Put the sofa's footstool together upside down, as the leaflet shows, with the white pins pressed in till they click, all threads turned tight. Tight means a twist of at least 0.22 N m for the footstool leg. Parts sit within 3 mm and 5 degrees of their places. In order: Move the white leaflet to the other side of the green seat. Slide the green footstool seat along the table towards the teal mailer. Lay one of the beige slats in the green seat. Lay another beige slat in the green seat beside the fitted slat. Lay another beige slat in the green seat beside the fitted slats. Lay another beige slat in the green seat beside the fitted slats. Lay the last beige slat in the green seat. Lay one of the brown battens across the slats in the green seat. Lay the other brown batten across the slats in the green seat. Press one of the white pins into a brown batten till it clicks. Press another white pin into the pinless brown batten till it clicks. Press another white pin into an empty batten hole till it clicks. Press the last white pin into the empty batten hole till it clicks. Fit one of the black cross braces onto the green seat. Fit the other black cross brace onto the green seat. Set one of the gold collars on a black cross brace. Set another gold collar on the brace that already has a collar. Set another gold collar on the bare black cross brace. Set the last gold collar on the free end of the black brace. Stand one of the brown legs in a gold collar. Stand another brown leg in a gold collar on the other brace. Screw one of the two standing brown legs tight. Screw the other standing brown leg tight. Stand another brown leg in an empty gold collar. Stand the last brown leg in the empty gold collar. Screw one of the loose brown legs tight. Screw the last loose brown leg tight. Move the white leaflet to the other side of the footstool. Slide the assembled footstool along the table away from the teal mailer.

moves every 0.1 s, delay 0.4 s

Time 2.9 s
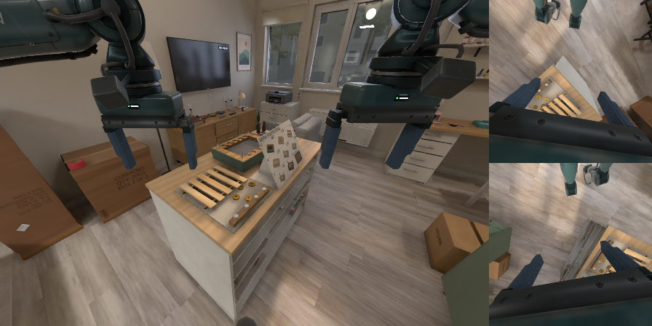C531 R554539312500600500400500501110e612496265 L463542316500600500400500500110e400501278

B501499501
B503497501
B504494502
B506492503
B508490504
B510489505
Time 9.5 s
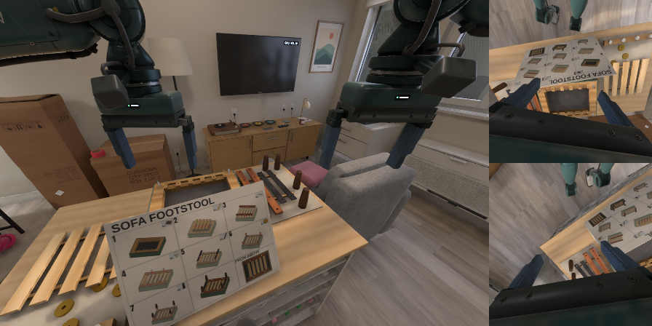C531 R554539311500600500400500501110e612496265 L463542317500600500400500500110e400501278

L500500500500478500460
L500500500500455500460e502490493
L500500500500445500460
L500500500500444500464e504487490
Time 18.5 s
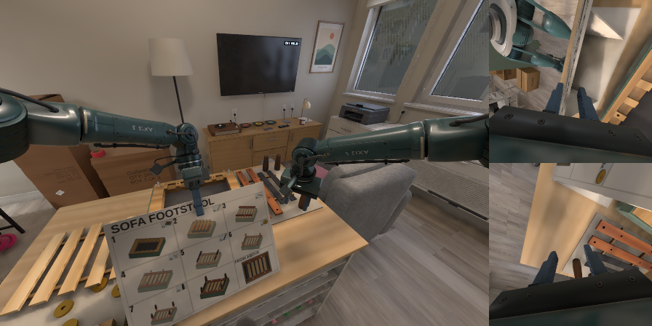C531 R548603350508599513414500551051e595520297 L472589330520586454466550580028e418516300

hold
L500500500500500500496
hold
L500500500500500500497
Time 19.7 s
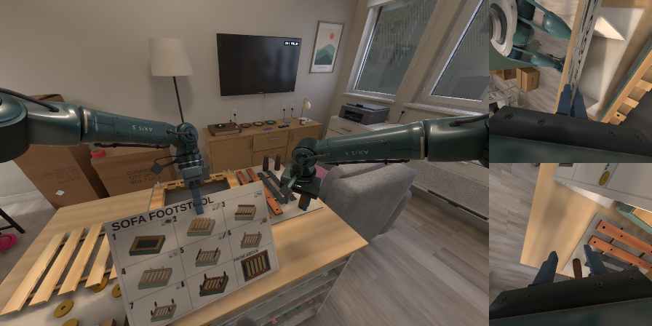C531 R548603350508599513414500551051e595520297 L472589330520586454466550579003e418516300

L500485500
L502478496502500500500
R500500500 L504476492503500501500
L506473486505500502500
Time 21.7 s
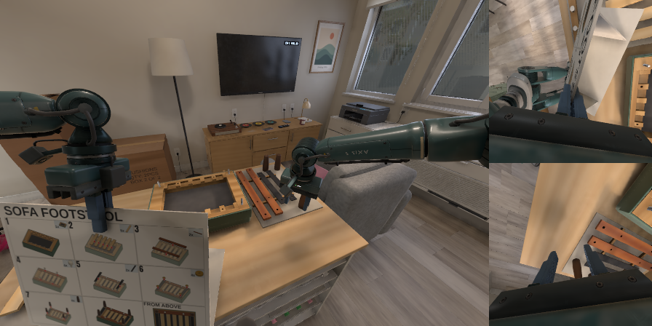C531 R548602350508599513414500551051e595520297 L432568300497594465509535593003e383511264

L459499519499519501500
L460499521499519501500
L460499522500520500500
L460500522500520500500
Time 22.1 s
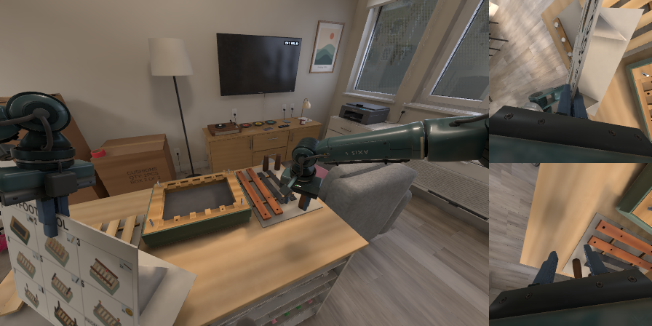C531 R548602350508599513414500551051e595520297 L412568299488594467535535587003e376519256

L460500522500519501500e501499502
L460499523499519501500e502497503
L461498523499519501500
L462499522500519501500
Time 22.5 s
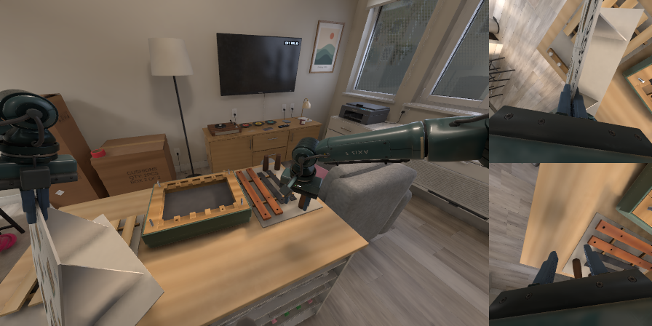C531 R548602350508599513414500551051e595520297 L393568308477594473561535571003e375523255

L464499521500517501500e499507503
L472499517500513501500e500505504
L481500512500509501500e501501503
L490499506500505501500e501499501
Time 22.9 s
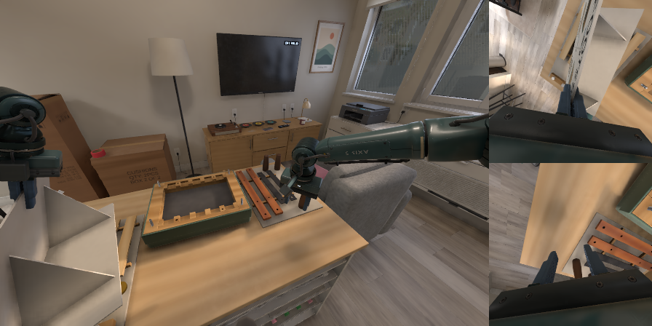C531 R548602350508599513414500551051e595520297 L378568316471593478576536554003e375522256

L497498502
hold
hold
R486501502503496500540
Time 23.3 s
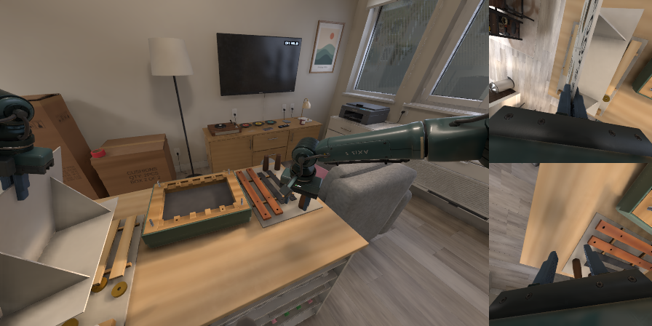C531 R548602350508599513414500551051e596520297 L367569323467593485585537538003e375524257

R471502505506492500540
R457504506509489499540
R450504508511487499533
R446505508512486499500
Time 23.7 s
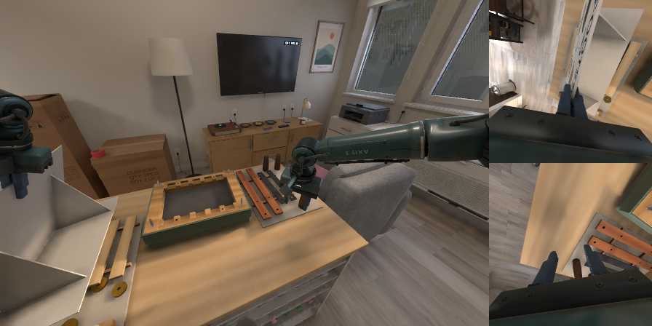C531 R548602350508599513414500551051e595520297 L366568323466593485585537537003e375524257

R446504508512486499500
R446504508512486499500e459501510
R446504508512486499500e458503508
R445504508511486499500e458506506
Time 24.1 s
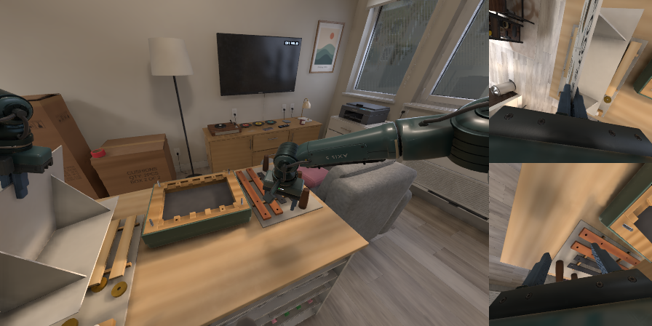C531 R529604354506596528406496534086e582520303 L366568323466593485585537537003e375524257

R445503508511486499500e459509504
R445503508512486500500e460510502
R446504507512486500500e460511500
R446503507512486499500e463519500 L500499500
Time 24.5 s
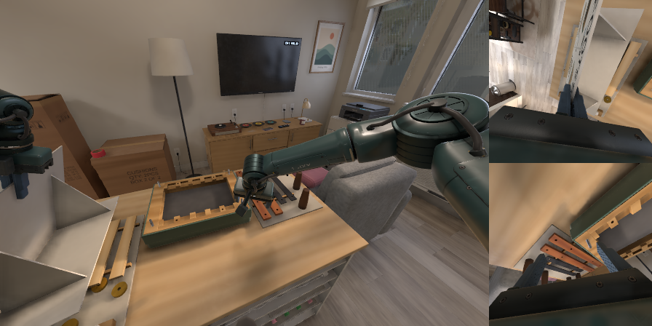C531 R509606357501590543402494516096e569521306 L366569323466593485585537537003e375524257

R446503507512486499500e468527500
R447507508512486500500e472537500
R452512508511488500500e474542498
R467518505508491500500e481537497 Le500500499
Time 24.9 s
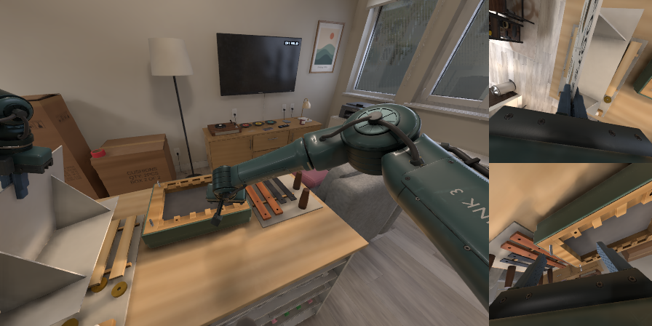C531 R486607361492582556400494495096e551525307 L366569323466593485585537537003e375524257

R482520503504495500500e489530497
R494514502502498500500
hold
R501500500
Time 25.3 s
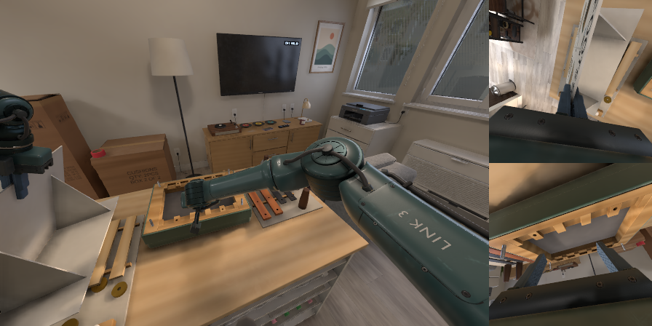C531 R461611364480571567404499473096e536543306 L366569323466593485585537537003e375524257

hold
hold
hold
hold
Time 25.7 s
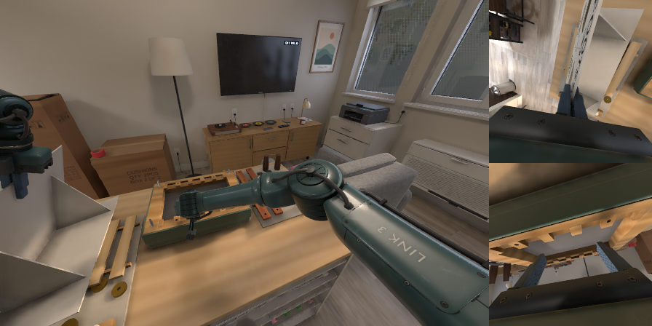C531 R458616364478570568405500470096e535547305 L366568323466593485585537537003e375524257

R504506498500500499500
R507511496501499499500
R508515496501499499500
R506515498
R503514498
R501510499
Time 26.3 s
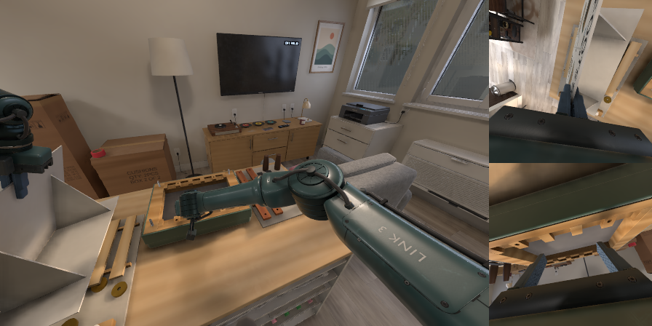C531 R459616364479570568405501470096e535547305 L366568323466593485585537537003e375524257

R500505500
R500502500
hold
R500500500500500500460
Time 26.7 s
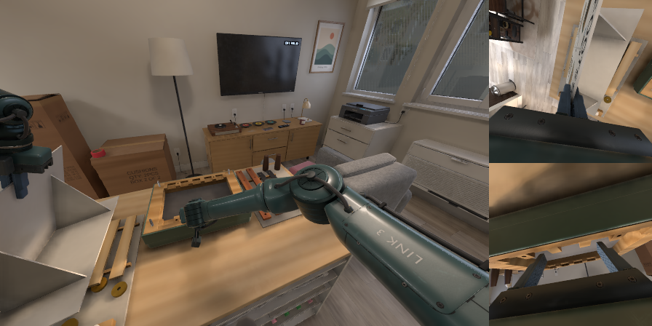C531 R461623363479569569405502469096e537550306 L366568323466593485585537537003e375524257

R500500500500500500460
R500500500500500500460
R500500500500500500460
R501499500500500500460
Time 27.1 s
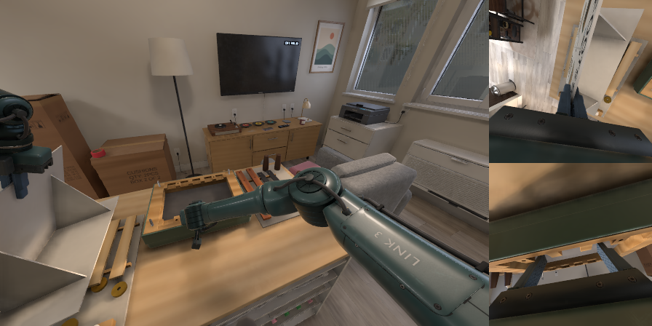C531 R461624363479569569405502469096e536551305 L366568323466593485585537537003e375524257

R501499500500500500490
R501499500500500500490
R500499500500500500490
hold
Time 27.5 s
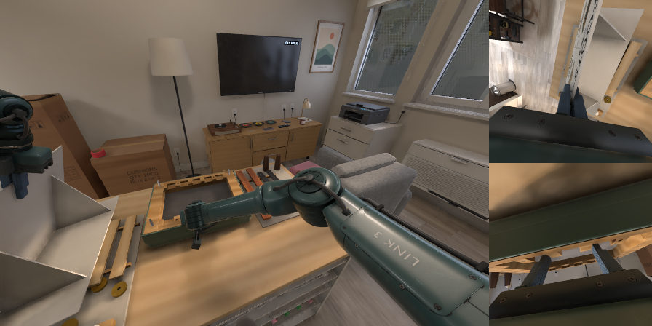C531 R461624363479569569405502469079e536551305 L366568323466593485585537537003e375524257

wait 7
R503498495
R505498489
R508498483
R510498478
R513498471498500499500
R515498466497499498500
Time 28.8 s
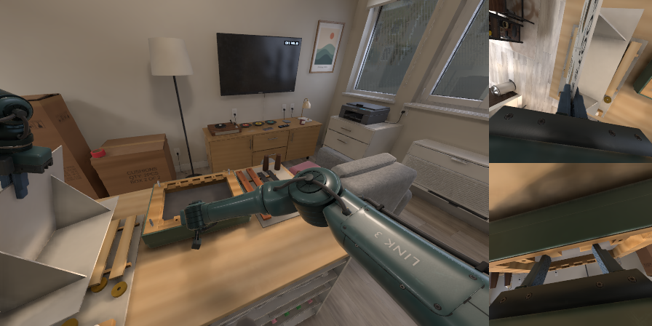C531 R462624362479569569405502469079e537551305 L366569323466593485586537537003e376524257

R516498463496499498500
R516497462496499498500
R516497462496499498500
R516497461497499498500
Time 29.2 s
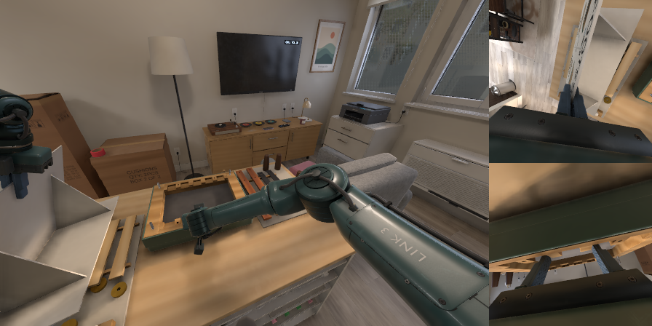C531 R465624356477568570405502468079e542548306 L366569323466593485586537537003e376523256

R516496459497499498500
R515496460497498499500
R515496461497498499500
R514496462496498499500
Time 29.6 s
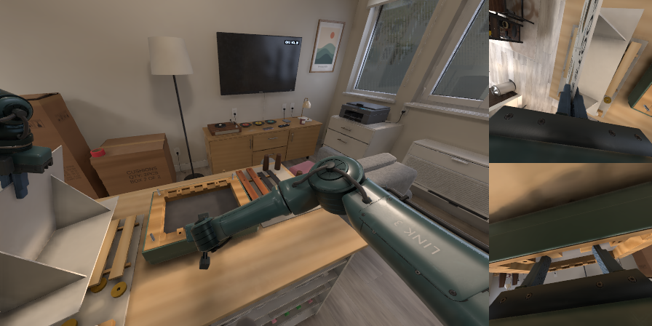C531 R470624347477570568406502466079e547546307 L366569323466593485586537537003e376524256

R515496460497498499500
R516495460498498498500
R516496460498498498500
R515496461498497498500
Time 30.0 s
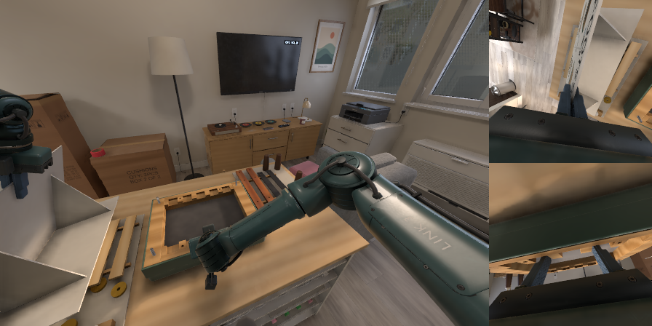C531 R476625334477572565406502465079e551544308 L366569323466593485585537537003e376524256

R514496463
R514495463499497499500
R514496464498497498500
R511496469498497498500
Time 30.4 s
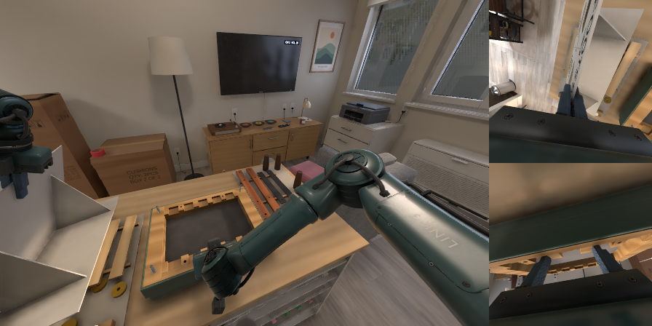C531 R481625323477573564407502464079e554544309 L366569323466593485585537537003e376524257

R505496483
R500496494499498499511
R498496497
hold
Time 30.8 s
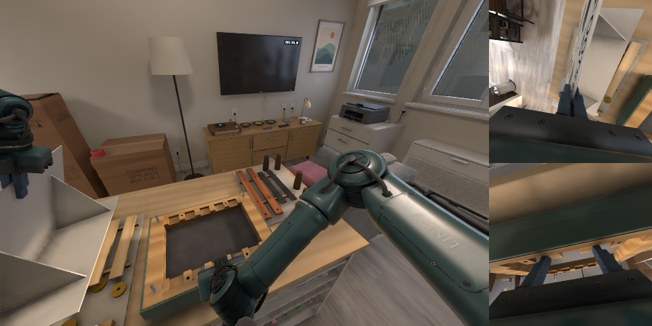C531 R486625313476574563408502462079e555544309 L366569323466593485585537537003e375524257

hold
hold
hold
R500486500 L502499510500505501500
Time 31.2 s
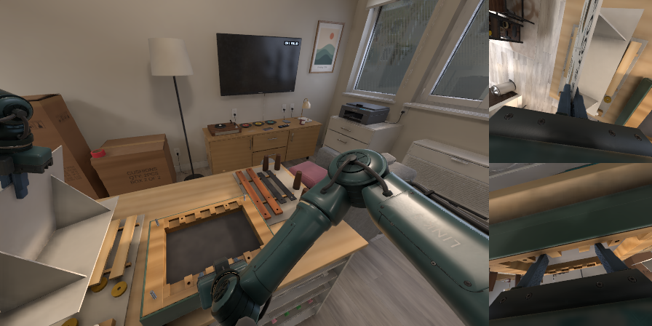C531 R487624311475574562408502461090e555544310 L366568323466593485585537537003e375524257

R502473501 L504500522500511501500
R514467507497505500500 L506500532501516502500
R527470512495510500500 L507501536501518502500e510498522
R537478516494513501500 L508500539500519503500
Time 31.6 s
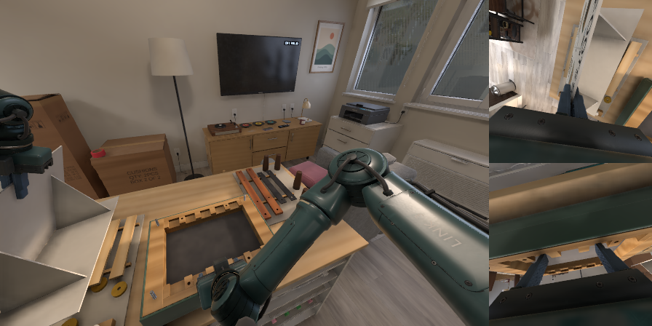C531 R487623311475575562408503460090e555542310 L366569324466593485586537536003e376523258

R542487519493515502500 L508501539500519503500
R545491520492516502500 L508501539500519503500
R545491519492516502500 L508501539500519502500
R545491519492516501500 L508500539501520502500
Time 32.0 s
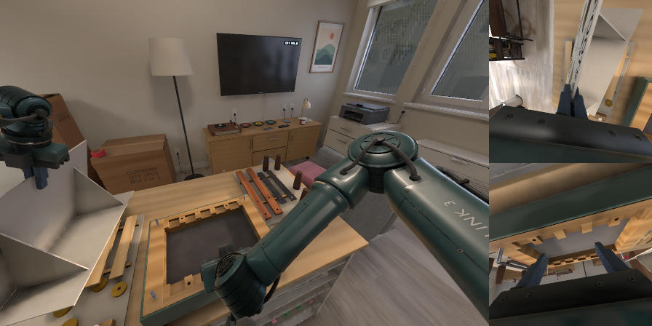C531 R494611314481578560405500469090e567532309 L368569337462592495591539515003e380522267

R544492519492517501500 L508500539501520502500
R544491519492517501500 L509501538501519503500
R544491519492516502500 L511501538500519503500
R545491519493516502500 L517500537500519502500
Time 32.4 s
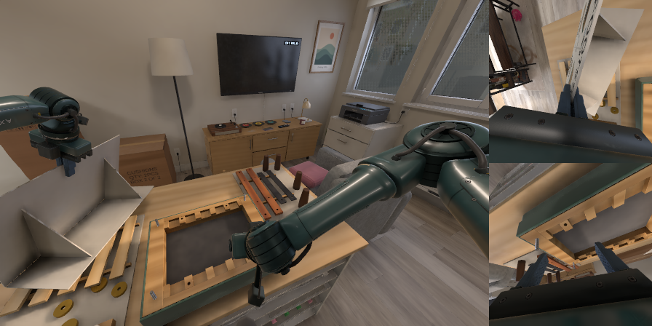C531 R513607322491584554400495492090e587529304 L371570354459591506590541489003e387521277

R545491518493516501500 L524500536501519502500
R544491518492516501500e522495482 L533500534502519502500
R543491519492517501500 L542500531501518502500
R544491518492517501500 L550500526501517502500
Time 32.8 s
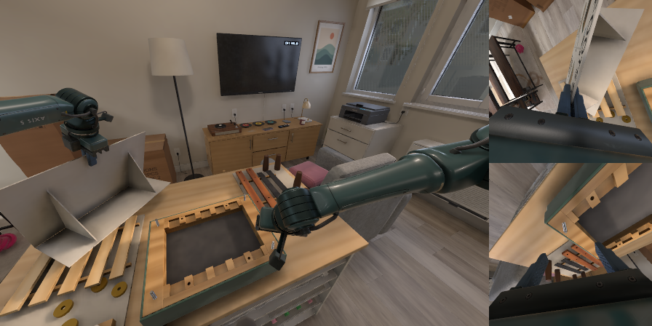C531 R529603329500589546401493514090e599527298 L374571368459590517583544467003e392522284

R544491518492516502500 L554501522501516502500e521496512
R544490518493516502500 L555500519502515501500
R543491518493516501500 L555499518501514501500
R542494518492516501500 L555500518501514501500
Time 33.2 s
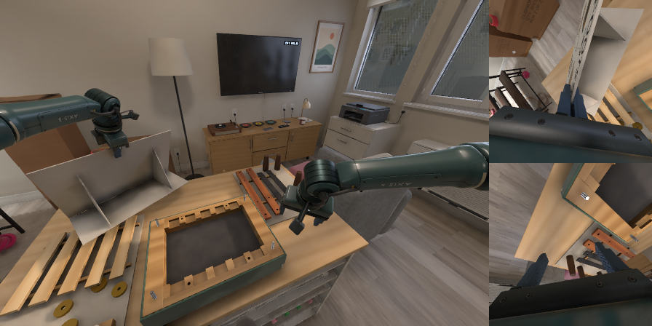C531 R548600336508594534408494538090e609526290 L388572383464589528570546446003e401523292

R539499516493515501500 L555501519501515501500
R526510511495510501500 L555501519502515501500
R512518505 L554503517502514501500
R503514501500501500500e499503502 L543514509501510500500
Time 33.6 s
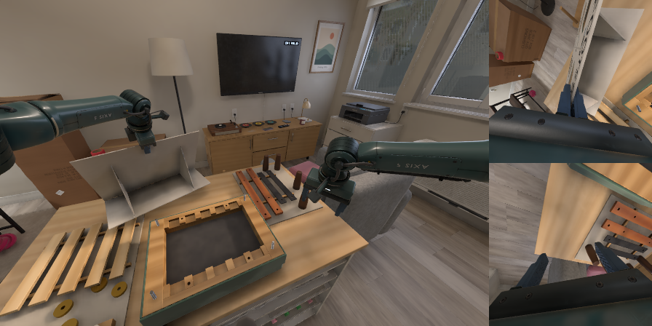C531 R566596344512597521419497559090e615526284 L411572392470588537555548432003e410523298

R501505500e499499501 L529526501501507500500
Re499499501 L514531495
L506529494
L502521496
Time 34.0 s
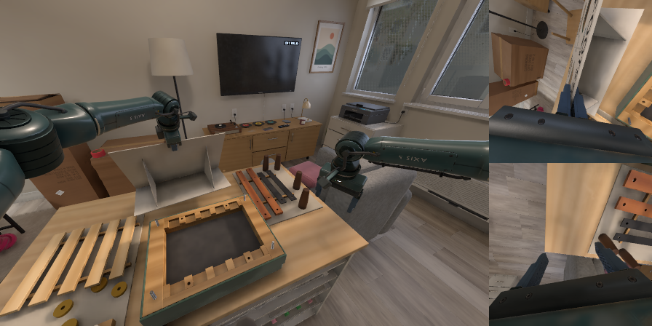C531 R578599349512599511429501570090e616529284 L434573400477587544539550423003e422525304

L500514498
L499506499
hold
L500500500
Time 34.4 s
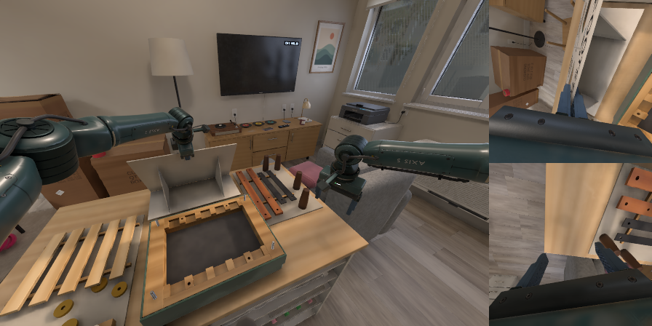C531 R578600349513598512429501571090e616529285 L442585399480586546534550421003e423529306

hold
hold
hold
R500501500
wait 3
L500501500500500500540
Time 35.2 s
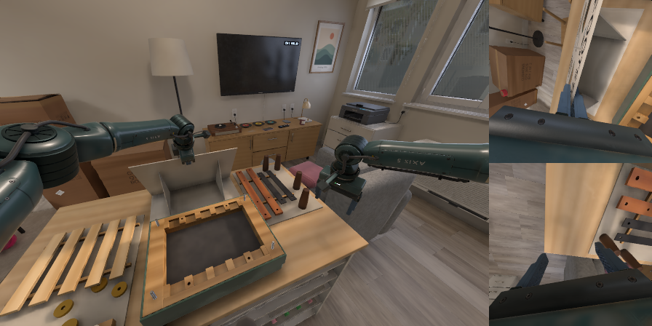C531 R578600349513598512429500571090e616529285 L442589399480586546534550421003e423531306

L500501500500500500540
L500501500500500500540
L500500500500500500532
hold
hold
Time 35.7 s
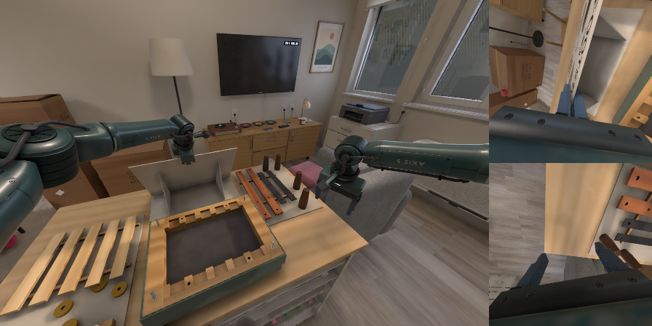C531 R578601349513598512429500571090e616529285 L442589399480586546534550421003e422531306

hold
hold
L501494497
L503483491
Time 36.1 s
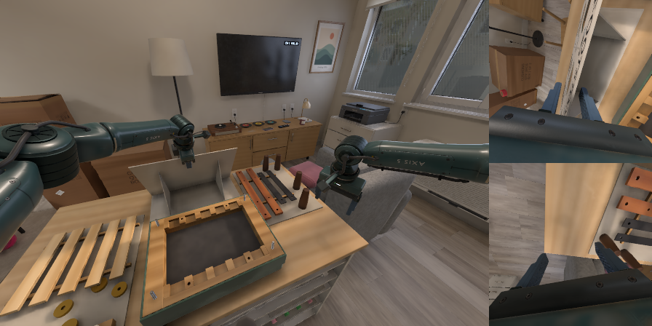C531 R578601349513598512429500571090e616529285 L442589399481587546534550421039e423531306

L505473486
L507468483
L500471480
L486479477e476481483
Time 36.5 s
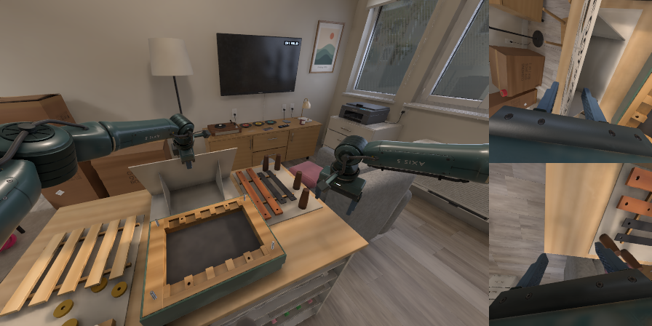C531 R578601349513598512429500571090e616529284 L443586397481587546534550421044e421529305

L471487474
L461492471
L456494470
L455495470500500501500
